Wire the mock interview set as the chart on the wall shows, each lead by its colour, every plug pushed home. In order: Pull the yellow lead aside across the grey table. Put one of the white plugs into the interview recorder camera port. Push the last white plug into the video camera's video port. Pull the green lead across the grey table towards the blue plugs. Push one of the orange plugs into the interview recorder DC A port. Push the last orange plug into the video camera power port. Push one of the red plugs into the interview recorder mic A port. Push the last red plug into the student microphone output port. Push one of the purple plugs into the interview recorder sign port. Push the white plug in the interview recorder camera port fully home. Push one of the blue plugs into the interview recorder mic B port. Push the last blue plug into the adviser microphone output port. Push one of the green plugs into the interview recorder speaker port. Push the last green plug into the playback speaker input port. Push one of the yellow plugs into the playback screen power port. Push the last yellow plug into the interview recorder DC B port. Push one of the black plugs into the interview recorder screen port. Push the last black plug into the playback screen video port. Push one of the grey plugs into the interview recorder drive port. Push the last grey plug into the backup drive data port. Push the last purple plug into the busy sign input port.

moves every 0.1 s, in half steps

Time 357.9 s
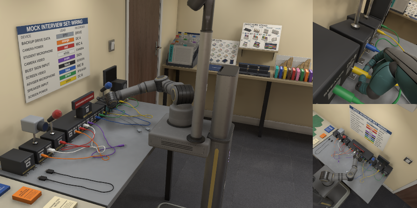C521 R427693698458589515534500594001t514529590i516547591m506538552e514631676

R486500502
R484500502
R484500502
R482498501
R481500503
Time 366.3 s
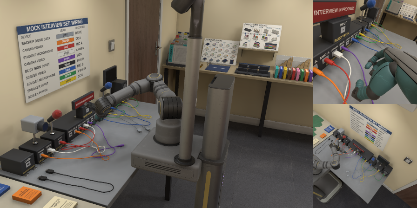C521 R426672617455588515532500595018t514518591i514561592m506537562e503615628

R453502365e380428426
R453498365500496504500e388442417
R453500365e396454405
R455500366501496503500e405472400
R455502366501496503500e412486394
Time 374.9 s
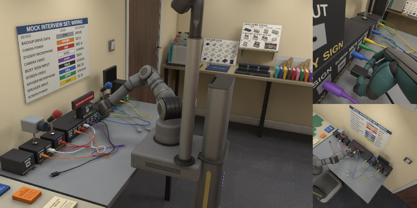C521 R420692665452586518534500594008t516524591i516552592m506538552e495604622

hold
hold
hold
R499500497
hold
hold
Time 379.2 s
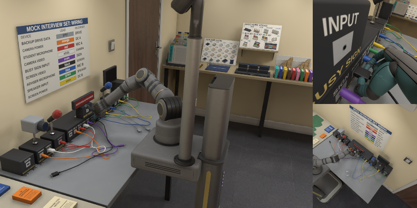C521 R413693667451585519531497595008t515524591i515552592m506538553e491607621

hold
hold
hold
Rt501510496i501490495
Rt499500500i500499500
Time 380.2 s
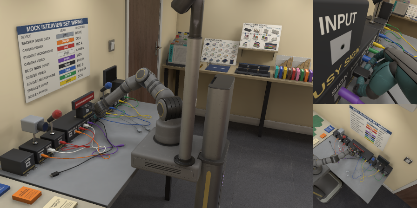C521 R413692667451585519531497595010t516523591i515555592m506538553e491607621

hold
R503500497t499497500
R509498495
R515496491t499496501
R522494490501500498500
R523482488
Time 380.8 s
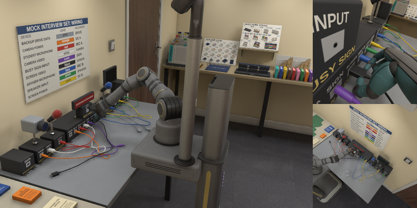C521 R415692666451585519531497595012t515521591i515554592m506538553e492605621

R522466490e524470500
R515450481500498500500t500503500i500501500m500499502
R507438461499494502500i500501499m500499506
R496434430499486502500t500503499m500498506
R489438403498480499500m500499506
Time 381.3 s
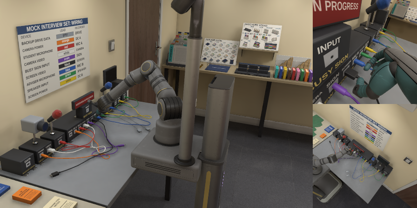C521 R418681659450585517528497596011t515523591i515555592m506536558e498595619

R484450385498478499500m500500504e510448469
R480464375498476499500e502458470
R479476367498476499500e494470473
R478484365497476501500m500500501
R478488365499478502500
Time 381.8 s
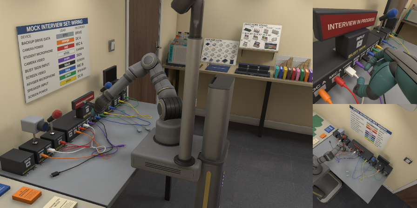C521 R414673630448585507510497599010t515523590i515555591m506536562e497585612

R479494366499478502500
R480496364498478499500e468496474
R485498364498480499500e464502477
R487500364498480499500e461506476
R488500365499480502500e456508471
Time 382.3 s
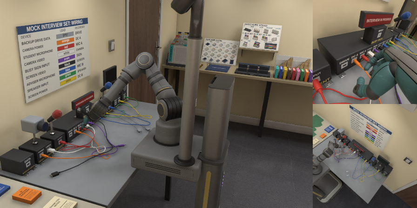C521 R410672599447585498494498600010t515523590i515555591m506536562e490584606

R488502365497480501500e451512467
R489504363497480501500e448516464
R489508363498480499500e446520460
R488510365499480502500e444526455
R489514368499480502500e443530450
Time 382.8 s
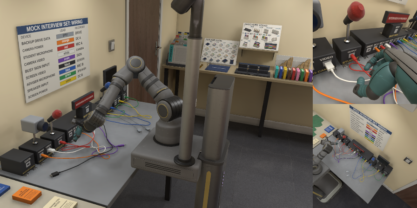C521 R407673568448584490478499598010t515523590i515555591m506536562e478588597

R490520371497480501500e443534446
R491528380497480501500e446538445
R492534396497482501500e451540447
R495540414499486502500e459542451
R496542432499490502500
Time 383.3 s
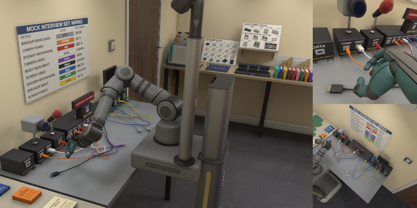C521 R405680541449584481465499594010t515523590i515555591m506536562e466597585

R496542450
R498540471
R499530487
hold
R500504500
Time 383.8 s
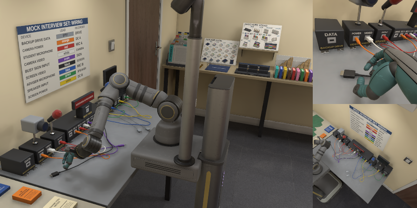C521 R405687534449584480463499593010t515523590i515555591m506536562e462603579

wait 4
R501498503
hold
hold
hold
R483506508498492499500t499495501i499505500
R464514512498484499500
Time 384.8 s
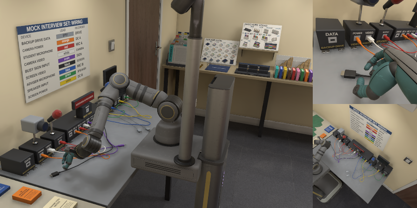C521 R403688534450584478460500592014t514521591i514558591m506536562e462603579

R453530516498474499500t499496500
R454542514500466500500
R466550513500460500500
R478548510500458500500e500524529
R490540507500466500500
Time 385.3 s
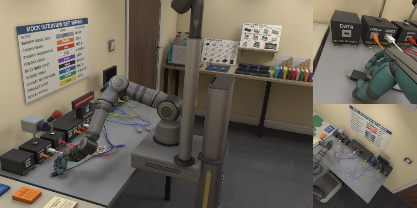C521 R395697536457584467439500579017t514518591i514560591m506536562e461607584

R498530505498474499500
R501518503498486499500
hold
R500502500500498500500
hold
hold
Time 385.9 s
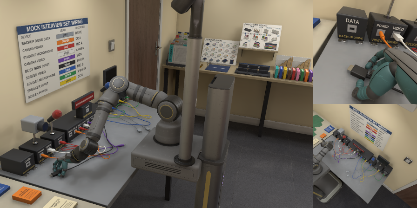C521 R395701536461584462430500572017t514518590i514560591m506536562e462609586

Rt500499500
Rt500503500i500498500
R502500501t500505500i500496500
Ri500496500
Ri500496500
Rt500502500i501496500
Rt500502500i501496500
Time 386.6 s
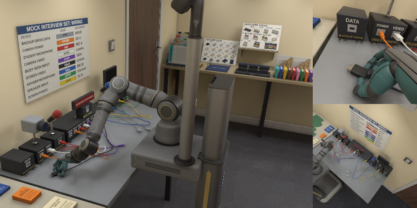C521 R395701536461584462430500572010t515523590i515555591m506536562e462609586

Rt500502500i500496500
Rt500501499i500498499
Rt500508496i501492496m500500498
Rt501514493i503487492m500500497
Rt501511496i502490495
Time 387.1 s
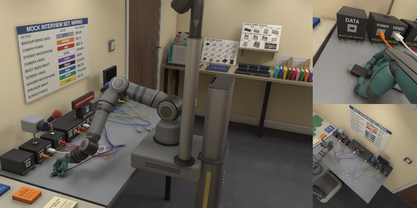C521 R395701536461584462430500572008t515524590i515553591m506536560e462609586

Rm500500497
R499498502t501507498i500492497m500500497
hold
Rm500500497
hold
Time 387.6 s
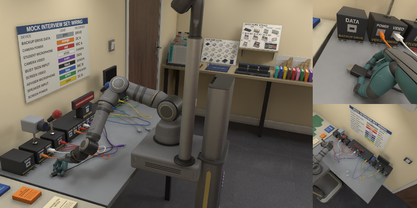C521 R395701536461584462430500572008t515524590i515553592m506536556e462609586

R501494503
R501478503m500501498
R503458508
R507436519
R511422534
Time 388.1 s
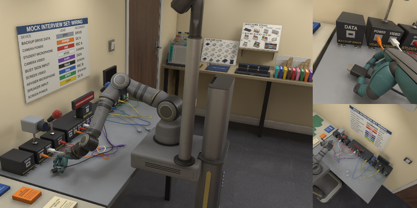C521 R396695538461584462430500572008t515524590i515553592m506537554e464604588

R517412554e554424540
R523408572t501510496i502490495m500501499
R528410589t501511495i502488494
R533416598t501513494i502487493
R536426606t501515493i502485492
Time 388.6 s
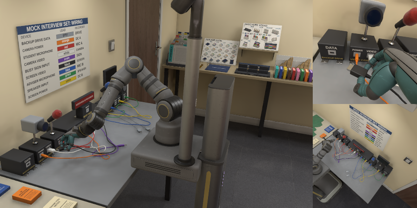C521 R400677551461584462430500572009t515524590i515552592m506538553e480585596

R538434611t502517491i504484490e604430516
R539442614t502518491i503483489e602440507
R540450617500504500500e597448498
R542458620500506500500e587456487
R544464621500510500500t501516492i503485491e580464483
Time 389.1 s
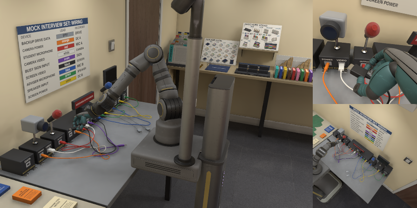C521 R409663577460584462431500572008t515524591i515552592m506538553e503571597

R547468620500512500500t500512494i502489494e573472485
R551474620501516498500t500508496i501492496m500500499e564482489
R556480620501518498500e560488494
R558484619500522500500
R563488618500524500500m500500501
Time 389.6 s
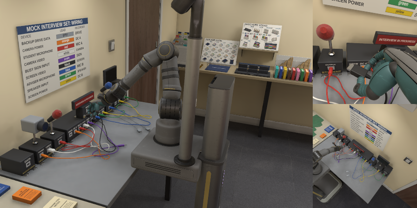C521 R420657604457584467440500580009t515524591i515552592m506538552e518567595

R566492616500528500500
R570498613500532500500
R571500611500536500500
R571506609500538500500
R571510611501540498500
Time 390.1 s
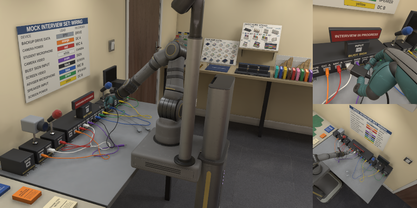C521 R437656633449584479463501593009t515524591i515552592m506538553e527567595

R568516612501542498500
R563520614501542498500t500509496i502491495
R557528616500542500500t500511495i502490494e502522540
R550534617500540500500t501513494i503488493e500530553
R546540617500540500500t501514493i503486492e498538558
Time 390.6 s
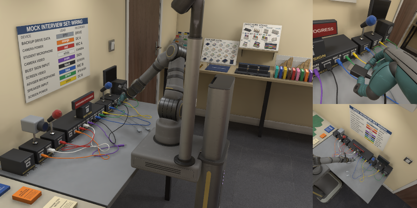C521 R451661659445584496494501600009t515524591i516552592m506538553e528570601

R542542616501536498500t501516492i502485490e493544560
R538546616501534498500t502517491i502483489e490550561
R534546614503530499500e486554560
R528546607503526499500e483556556
R524544598503524499500e482554549
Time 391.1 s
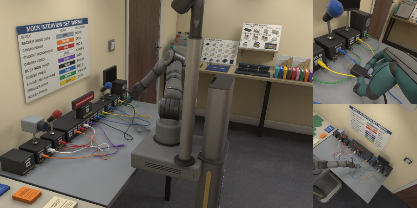C521 R460671686446584510520501598009t516524591i515552591m506538553e525581615

R519540585500520500500
R515536575500516500500
R510528560500514500500
R507522547503512499500
R503514528
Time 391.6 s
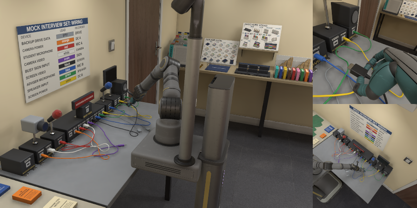C521 R464678701448584516531501595009t516524591i515552591m506538553e521591622

Rt500516492i503485491
R499500502t499512495i502489494m500500499
Rt499508497i501492496
Ri501492496
hold
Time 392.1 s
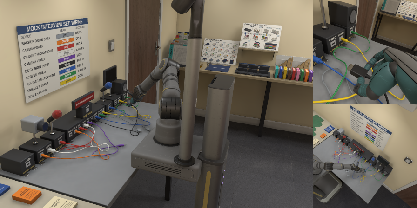C521 R464680704449584518533500594009t515524591i515552592m506538552e520592623

hold
hold
R498500499
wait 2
B502496500
B507485500
B513470501
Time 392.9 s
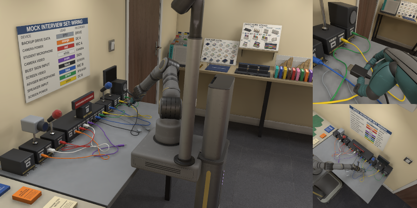C521 R464679704449584518533500594009t515524591i515552592m506538552e520592625

B518459501
B519457501
B515465500
B509480500
R501494494500500500500
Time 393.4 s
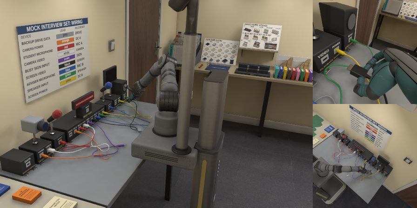C521 R462680726449584518533500594009t515524591i515552592m506538552e519592645

R499494493
hold
hold
hold
hold
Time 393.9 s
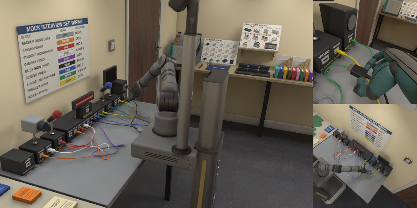C521 R462680725449584518533500594009t515524591i515552592m506538552e518592645

R486502511
R472506523
R457512538499500497500
R450518543
R447526544500500496500
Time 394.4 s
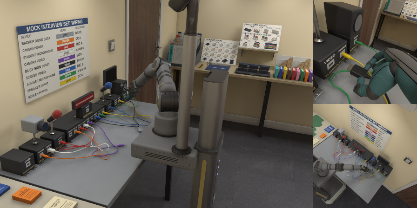C521 R456682731449585517533501594009t515524591i515552592m506538552e511597647

R451532541t500510496i502490495m500500501
R458538534500502496500t500512494i502489493
R467540525t501514493i503487492
R477536516t501515492i503486491
R487530509501500498500t501514493i501486492
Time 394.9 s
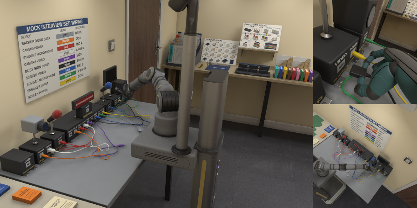C521 R447690738452586517534500594008t514525590i520552592m506538553e503612650

R494518504t501509496i497491495m500500499
Rt501507497i496492496
Rt503507497
hold
hold
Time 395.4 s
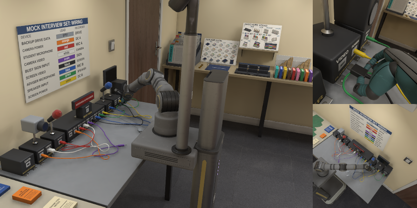C521 R446693738452586517534500594009t516524591i515552592m506538552e502614650

hold
hold
hold
hold
R495500502503496499500
R489498504505492498500
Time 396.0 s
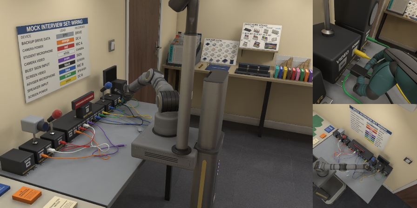C521 R446693739452586517533499595009t516524591i515552592m506538552e502614650

R487498505506488496500
R487498505506488496500
R488498503505490498500
R489500504
R490500502
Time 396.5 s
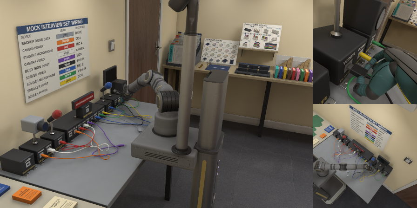C521 R443693740453586517526495596008t516524590i515552592m506538552e501616650

R490500502
hold
Rt499508497i502491495m500500501
Rt500510496i502489494
Rt500512495i502488493
